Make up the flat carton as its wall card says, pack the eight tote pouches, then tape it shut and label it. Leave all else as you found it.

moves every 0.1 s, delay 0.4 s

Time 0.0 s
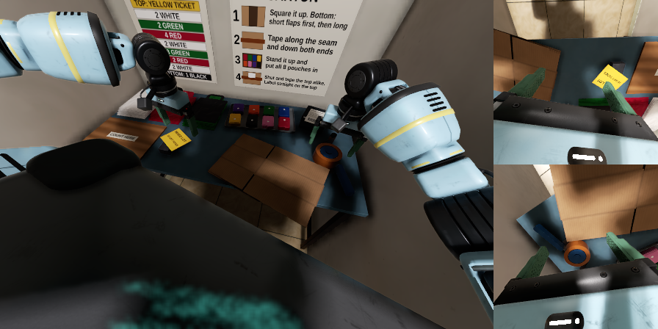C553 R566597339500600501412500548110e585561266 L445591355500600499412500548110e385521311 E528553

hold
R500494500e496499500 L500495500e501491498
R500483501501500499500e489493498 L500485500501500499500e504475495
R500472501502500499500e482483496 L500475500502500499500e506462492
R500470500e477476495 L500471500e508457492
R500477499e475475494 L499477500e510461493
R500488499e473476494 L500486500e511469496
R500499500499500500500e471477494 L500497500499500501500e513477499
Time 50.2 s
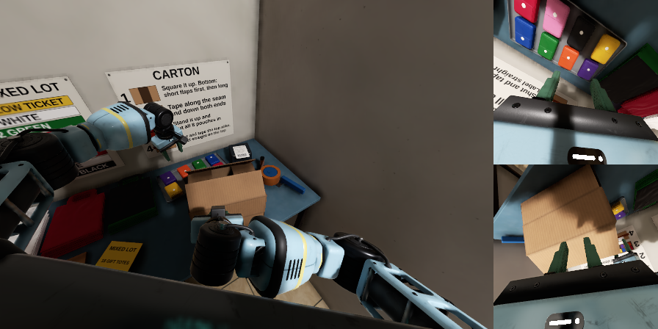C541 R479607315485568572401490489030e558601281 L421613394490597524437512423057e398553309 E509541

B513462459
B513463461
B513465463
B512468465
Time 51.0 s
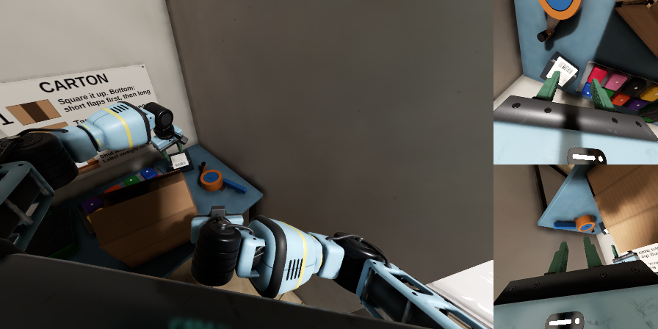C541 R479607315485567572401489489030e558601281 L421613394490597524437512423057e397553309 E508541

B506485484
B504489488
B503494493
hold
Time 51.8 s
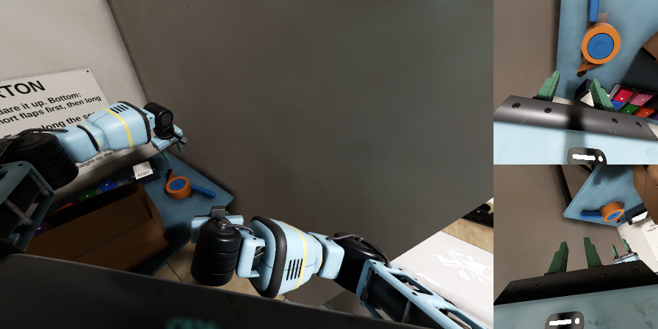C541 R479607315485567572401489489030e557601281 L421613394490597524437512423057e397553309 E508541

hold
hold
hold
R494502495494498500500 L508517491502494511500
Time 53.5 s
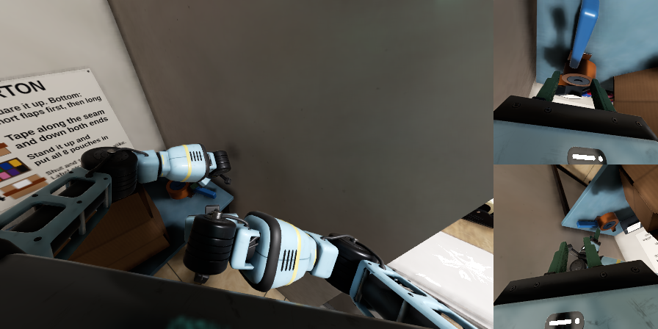C541 R476607312483575564402488487030e554601280 L445639376441577526459500409057e423566316 E509541

L500500500
hold
R501500500
hold
L495503504499500496492
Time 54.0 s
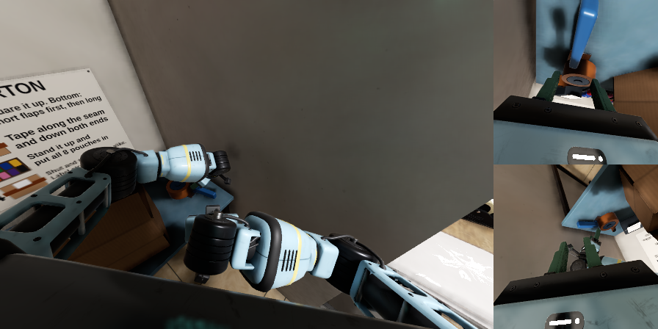C541 R476607312483575564402488487030e554601280 L444639376441577526459500409057e423566316 E509541

L486507511496499490500
L484514512495499489500
L490520507497500493500
L498525501
L501525500
L501525500
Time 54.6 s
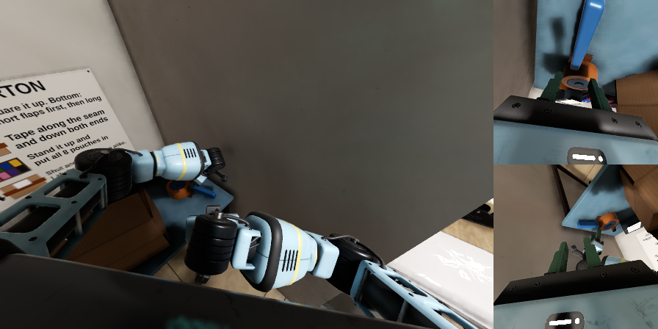C541 R476607312483575564402488487030e555601280 L440644380451584521460500408049e420567315 E509541

L500525500
L500520498501503501480
L500510494502507503500e494500499
L500502490502510504500
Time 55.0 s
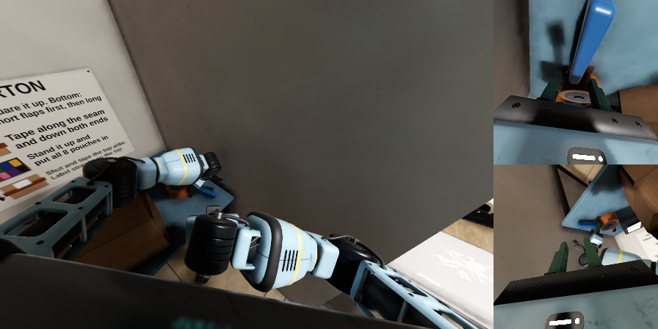C541 R476607312483575564402488487030e554601280 L440653380452585521460500408049e422574314 E509541

L500501488502512505500
L501502490503510505500
L502501492504507506500
L502501495503505505470
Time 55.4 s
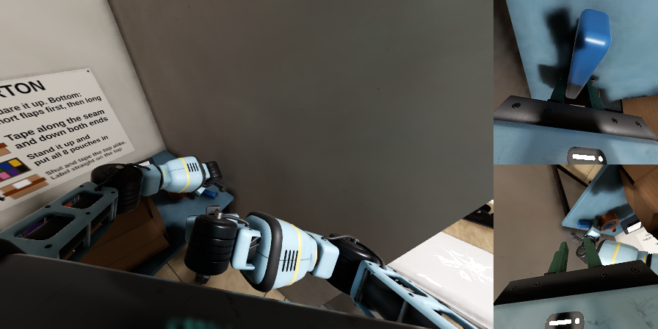C541 R476607312483575564402488487030e554601280 L440659377451582529450500413029e421575313 E509541

hold
hold
hold
hold
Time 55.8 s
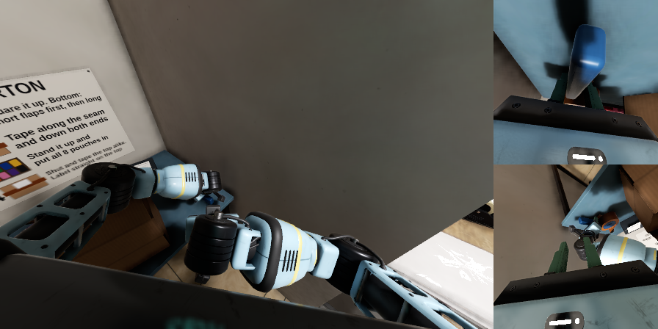C541 R476607312483575564402488487030e554601280 L440659374448577537442500419026e418575312 E509541

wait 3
L499500500
hold
hold
L499500500
hold
L500498500
L500489500
L500478500
L499471501
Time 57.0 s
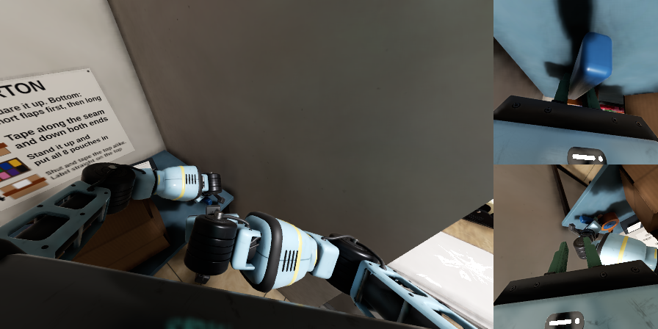C541 R476607312483575564402488487030e554601280 L440659374448577538441500419021e418575312 E509541

R500500499 L501473500e495484503
L500483500e499489502
Le502496501
hold
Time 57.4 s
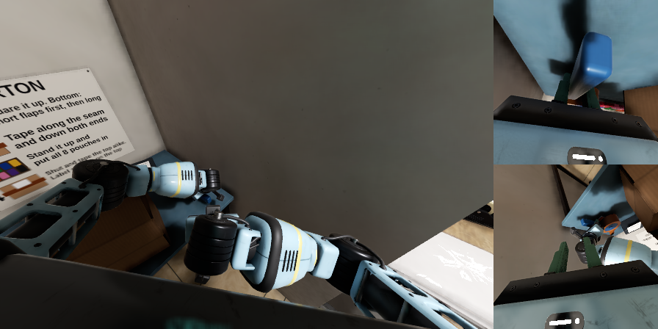C541 R476607312483575564402488487030e555601280 L440652374449578537441500419021e415571313 E509541

L500500500501500502500
hold
L501498500
hold
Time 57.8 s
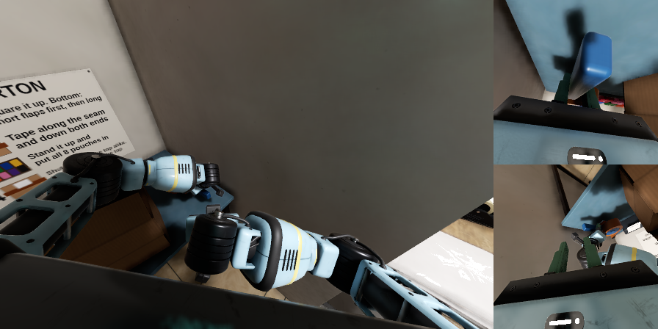C541 R476608312483575564402488487030e555601280 L440648374449578537441500419021e414568313 E509541

hold
hold
L501498500501500502500
hold
hold
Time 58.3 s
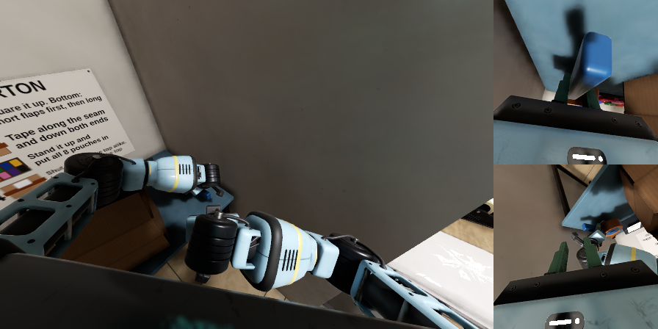C541 R476608312483575564402488487030e555601280 L440648374448577538441500419021e414568313 E509541

hold
L499475492499504503500
L498451485498509505500
L498438483497511506500e472461497
L499442482496511506500e478463496
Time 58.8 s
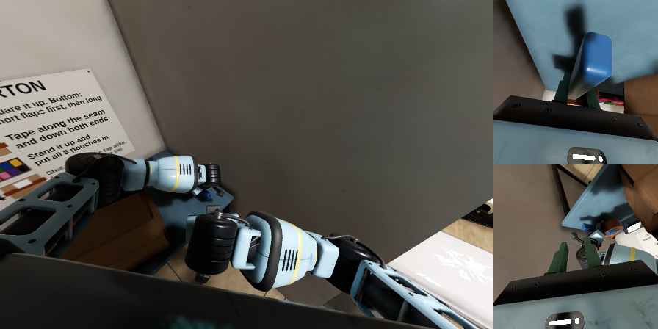C541 R476608312483575564402488487030e555601280 L440648374448576538441500419021e414568313 E509541

L501442482496512507500e480465494
L503439483497513507500e483465492
L505440482496514508500e487466492
L506440482496514509500e490467492
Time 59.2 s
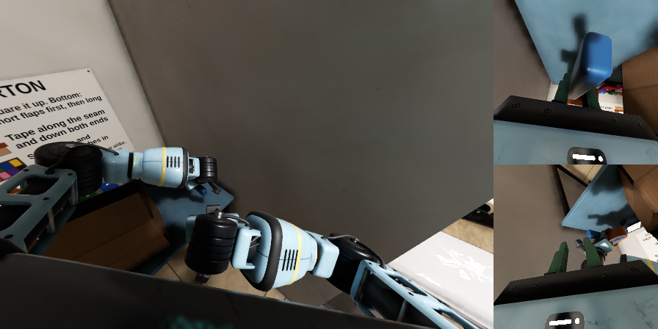C541 R476608312483575564402488487030e555601280 L440628368449575542432494427021e404554312 E509541

L508441483495515510500e493467493
L509445484495515510500e496469493
L507464490498509507500e498480496
L503485496500503503500
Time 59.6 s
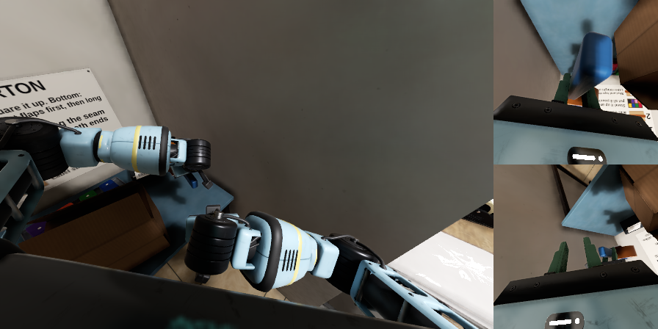C541 R476607312483575564402488487030e555601280 L441604361451573548420483443021e398540309 E509541

hold
hold
hold
hold
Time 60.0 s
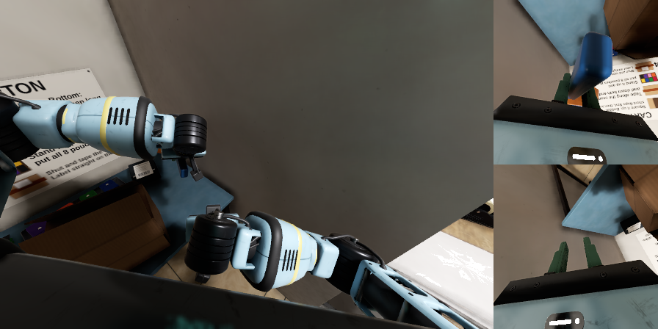C541 R476607312483575564402488487030e555601280 L443586355452571552414472458021e397532307 E509541

B500500502
B499501510
B498502521
B497502532
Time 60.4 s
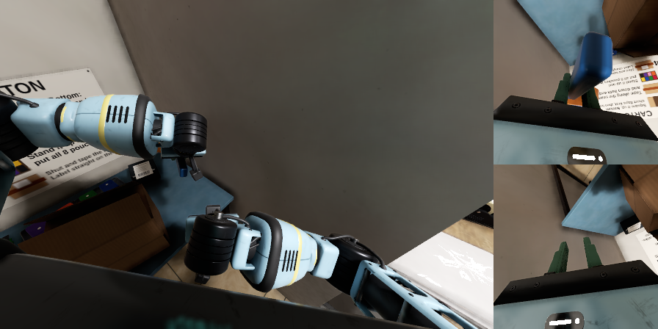C541 R476607312483575564402488487030e555601280 L443586355452571551414471459021e397532307 E509541

B497503542
L500498499502500501500 B496504551
B495504559
L499499500 B494504567
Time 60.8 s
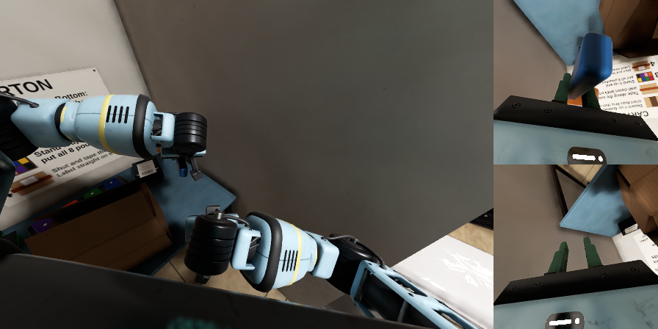C542 R476607312482575564402488487030e553601281 L443586355452571551414471459021e395532305 E508541

B494505573
B494506576
B494506579
B493505580
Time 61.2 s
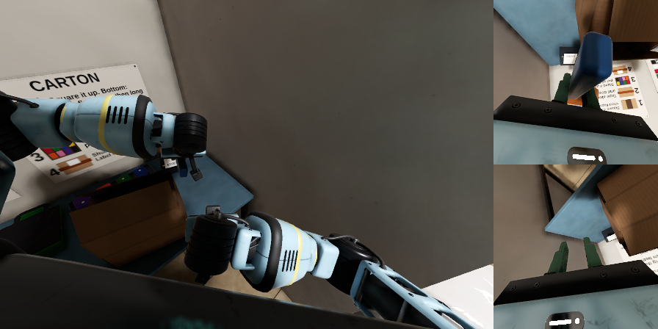C542 R476607312483575564402488487030e553601281 L443586355452571552414472458021e394532303 E509541

B493505579
B493505578
B494505574
B495505570
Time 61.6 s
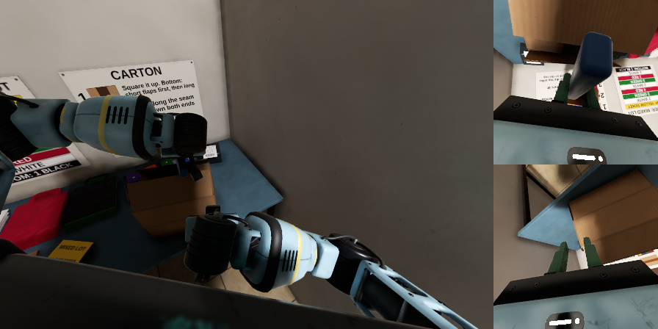C542 R476607312483575564402488487030e555601280 L443586355452571552414472458021e397532306 E509541

B495505563
B495504555
L501498499501500500500 B496503547
B497503538
